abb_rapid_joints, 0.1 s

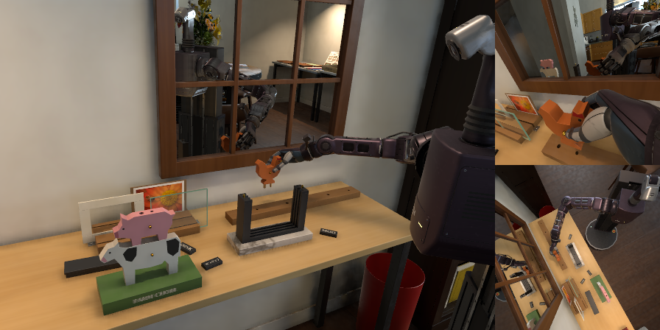R joints -25 71 21 92 80 -26 56, 484 -482 193, 57 53 -62, 67 -74 -1, 18, tips 13 27 106, 20 59 105, 3 58 104, -10 77 102, -23 78 91. Torso joints 710. Base. Camera 346 740 684, 17 -91 -37, -98 -21 6
MoveAbsJ [-24.8,70.8,20.8,91.7,79.8,-26.0,56.2], vmax, fine, tool0;
g_MoveTo 18.3;
Set_thumb [12.5,27.4,106.2];
Set_index [20.1,58.8,104.9];
Set_middle [3.3,57.9,104.1];
Set_ring [-10.4,76.6,102.2];
Set_little [-23.1,77.5,90.8];
Set_torso [709.9];
Set_base [0.0,0.0,0.0];

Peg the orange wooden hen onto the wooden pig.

MoveAbsJ [-11.0,74.3,7.3,96.4,65.8,-28.6,75.2], vmax, fine, tool0;
g_MoveTo 3.4;
Set_thumb [15.4,53.2,96.3];
Set_index [18.7,46.8,101.5];
Set_middle [3.3,48.3,100.5];
Set_ring [-10.5,77.1,102.2];
Set_little [-23.0,77.6,91.0];
